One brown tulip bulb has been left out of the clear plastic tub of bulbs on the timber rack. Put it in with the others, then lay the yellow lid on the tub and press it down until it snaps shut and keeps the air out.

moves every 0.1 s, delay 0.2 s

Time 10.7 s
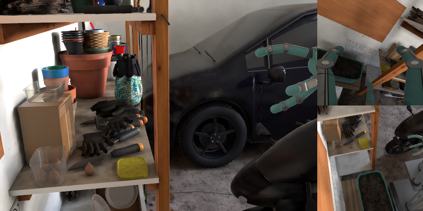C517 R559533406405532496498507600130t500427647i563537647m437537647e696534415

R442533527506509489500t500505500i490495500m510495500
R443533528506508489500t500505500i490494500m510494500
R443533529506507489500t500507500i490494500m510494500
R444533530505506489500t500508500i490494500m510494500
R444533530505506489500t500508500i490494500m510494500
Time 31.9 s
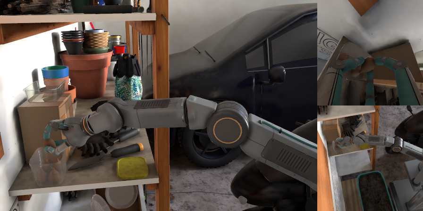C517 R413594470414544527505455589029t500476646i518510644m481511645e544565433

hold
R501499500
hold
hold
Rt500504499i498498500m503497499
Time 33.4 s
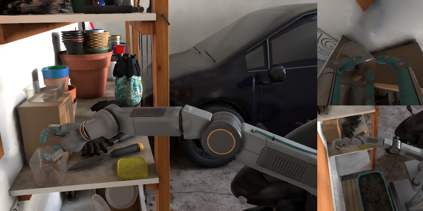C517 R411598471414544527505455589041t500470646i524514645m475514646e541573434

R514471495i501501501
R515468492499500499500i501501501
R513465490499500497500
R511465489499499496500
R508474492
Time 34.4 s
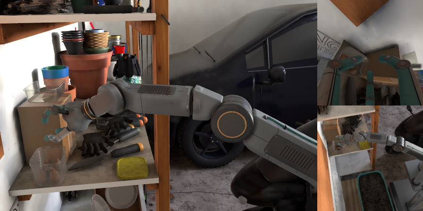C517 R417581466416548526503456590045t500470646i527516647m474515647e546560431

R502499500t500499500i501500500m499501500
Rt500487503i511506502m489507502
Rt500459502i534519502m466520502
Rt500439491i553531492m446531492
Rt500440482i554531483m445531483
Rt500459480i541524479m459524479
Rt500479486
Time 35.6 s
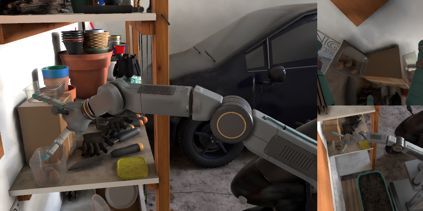C517 R417581466416548526503456590142t500391628i595555629m405555629e546561431

R526505495497507494500
R544510492495511490500
R554516493494513488500
R554523498494513488500
R549531506495512489500
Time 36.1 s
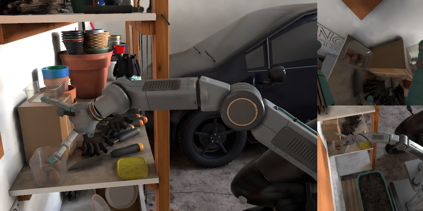C517 R424583465421553530506458591142t500391627i595555629m405555629e551552429

R546536511496510491500
R543538514497509492500
R536534513497507493500
R524523509498505495500
hold
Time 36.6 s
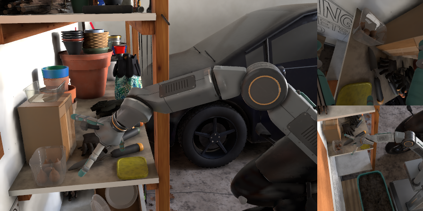C517 R447598469436567538516463592142t500391627i595555629m405555629e561538426

hold
R502500500
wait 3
R503513501
R504526501
R504530501
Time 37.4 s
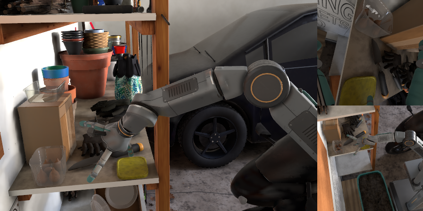C517 R452603470440570539518464591142t500391627i596555629m405555629e563537427

R502522500
R498511498
R494504495
R485502490
R477501485
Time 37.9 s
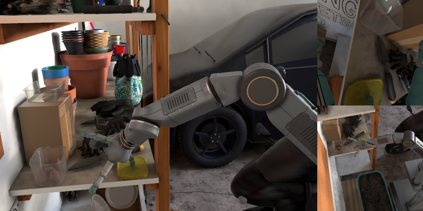C517 R452612470440569539518464591142t500391627i596555629m405556629e561539427

R472500481m500497501
R471500480
R471500479m500496501
R471500480m500496501
R472500480
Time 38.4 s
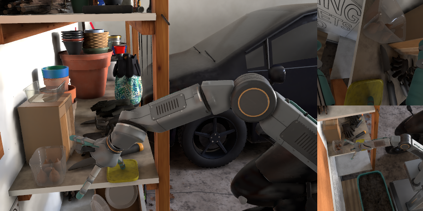C517 R443613464441570540518463591142t500391627i596555629m405557628e554546425

R473500482
R481500487m498497500
R488500492
hold
Rm499496500
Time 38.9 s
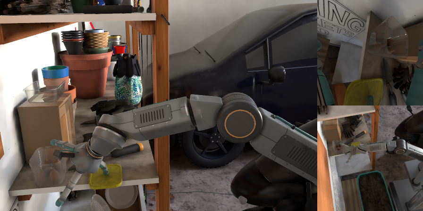C517 R431613456441570540518463591142t500391627i596555629m406555629e546557421

Rm499496501
hold
R500501500
R501499500
R501491500
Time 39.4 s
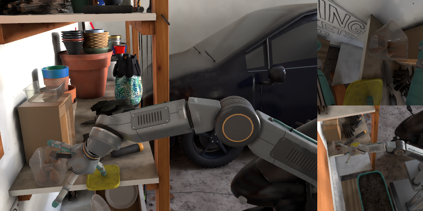C517 R430613455441570540517463591142t500391627i596555629m404555628e545558420

R503483503499500502500i499500500m500498501
R514481515500495504500t500503502i496497503m505498504
R529486529502490506500t500507505i490494508m511496509
R540492540502486507500t500503502i498499501m504500502
R541495540502485506500t500507505i491495507m510496507
R531502532502488505500t500499499i503502497m498502497
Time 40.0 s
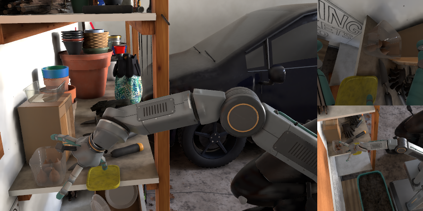C517 R432608458438568538516463592142t500392628i593554631m406553631e550550423

R518509521502493503500m497502497
R507516510
R501517504
R500513501
R501508500
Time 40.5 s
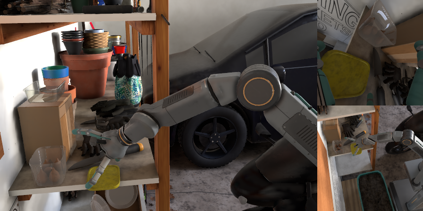C517 R445610472427562528502461592142t500395630i591553632m409552632e561541432

hold
hold
hold
Rm498499499
hold
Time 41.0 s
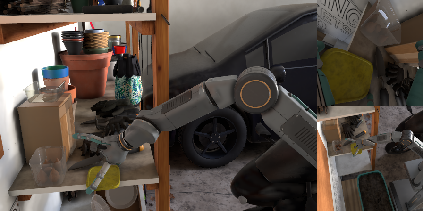C517 R445613472427562529502460592142t500395630i592553631m409554632e559542432

hold
R501500499
R501500498t500505505i494497504m504496503
Rt500511509i489494508m510493508
Rt500511509i489494508
Rt500512509i491494507m509493508
Rt500509506i495497504m506494505
R500500499t500499499i496497503m502497501
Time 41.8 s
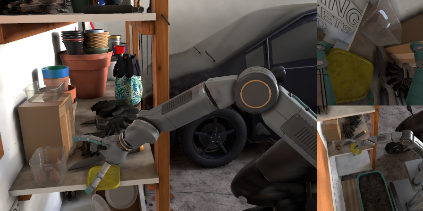C517 R445613472427562529502460592142t500404637i584549638m415551636e559542432

Ri496498503m501497501
Rt500503501i497498502m507493505
Rt500506503m506494505
Rt500505503m506494505
hold
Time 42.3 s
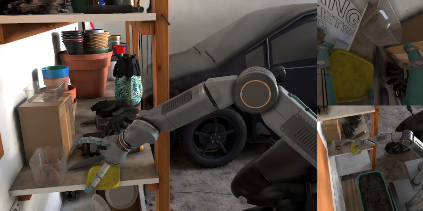C517 R445614472427562529502460592142t500406639i577544643m418550638e559542432

Ri499500500
Rm504494503
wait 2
R501497499
R500493498
R497478499499499502500
R493462501500499504500
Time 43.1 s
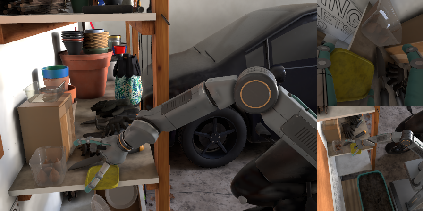C517 R445614472427562529502460592142t500407640i575544643m420550639e559542432

R490451502500499505500
R488449502500500505500
R485451502499500505500
R483455502499500506500
R477462502499499509500
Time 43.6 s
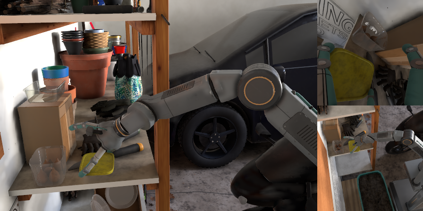C517 R441599472424559528503461592142t500407640i575544643m419549639e561540432

R472470502499499512500
R464479502498499515500
R459486502498499517500
R455492502498498519500
R457495502499498519500
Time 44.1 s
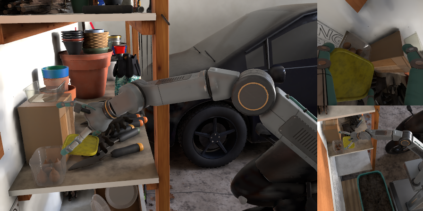C517 R430583472416548526508464593142t500407640i575544643m419549639e557545433

R470497502499499514500
R484497501
R495497500500500504500
hold
hold
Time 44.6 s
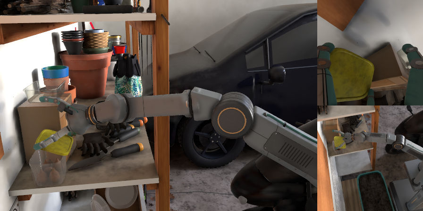C517 R413580473407529523514469594142t500407640i575544643m419549639e547560435

hold
hold
R498504502m503494503
R494509503501500500500
R490513505
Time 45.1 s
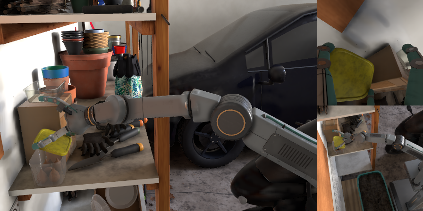C517 R413580473407528523514469594142t500407640i575544643m419549639e547561435

R490513505501501500500
R494511503
R497508501501501500500
R499505499503501500500
R498506498505501499500
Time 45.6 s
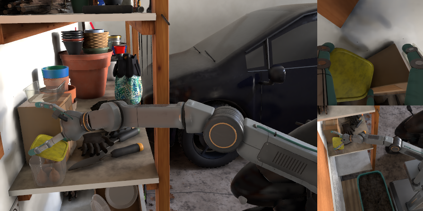C517 R409586475407528524515468593142t500407640i575544643m418548639e543570436

R498505497506501498500
R498504497506502498500
R498502498m504496503
R497501498
hold
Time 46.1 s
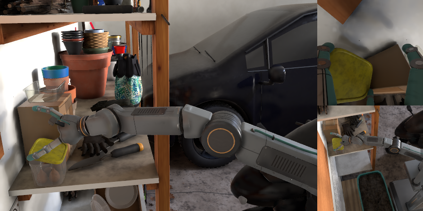C517 R407588474408528528516460590142t500407640i575544643m418548639e541573435

hold
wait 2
Rt500502501m502498502
Rt500499500m500499500
Rt500498498i502501498m498501498
Rt500496497i504502497m496502497
